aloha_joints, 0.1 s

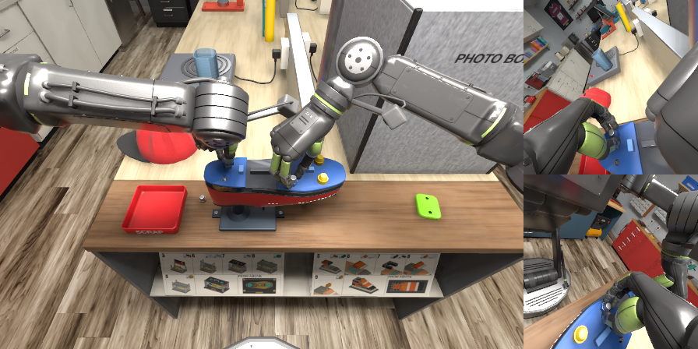R joints 81 35 -76 93 118 -81 -63, 417 -60 1006, -2 4 -100, -50 87 4, 10, tips 15 34 124, 24 60 126, 6 56 125, -10 43 56, -22 42 51. L joints 102 26 -100 116 61 -94 110, 468 73 1006, 3 1 -100, -94 -34 -3, 11, tips 15 -33 124, 24 -58 125, 6 -59 124, -10 -43 55, -22 -42 51. Torso joints 428. Base. Head 0 50. Camera 100 0 1393, 64 0 -77, 0 -100 0
[1.773, 0.449, -1.746, 2.021, 1.058, -1.644, 1.924, 0.11, 0.015, -0.033, 0.124, 0.024, -0.058, 0.125, 0.006, -0.059, 0.124, -0.010, -0.043, 0.055, -0.022, -0.042, 0.051, 1.422, 0.602, -1.322, 1.628, 2.059, -1.410, -1.092, 0.10, 0.015, 0.034, 0.124, 0.024, 0.060, 0.126, 0.006, 0.056, 0.125, -0.010, 0.043, 0.056, -0.022, 0.042, 0.051, 0.428, 0.000, 0.000, 0.000, -0.001, 0.872]

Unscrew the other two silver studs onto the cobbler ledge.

[1.771, 0.457, -1.745, 2.018, 1.060, -1.628, 1.898, 0.00, 0.015, -0.038, 0.123, 0.024, -0.057, 0.125, 0.006, -0.058, 0.124, -0.010, -0.043, 0.055, -0.022, -0.042, 0.051, 1.422, 0.609, -1.326, 1.639, 2.050, -1.401, -1.072, 0.00, 0.015, 0.038, 0.123, 0.023, 0.057, 0.125, 0.006, 0.055, 0.124, -0.010, 0.043, 0.055, -0.021, 0.042, 0.051, 0.428, 0.000, 0.000, 0.000, 0.000, 0.872]
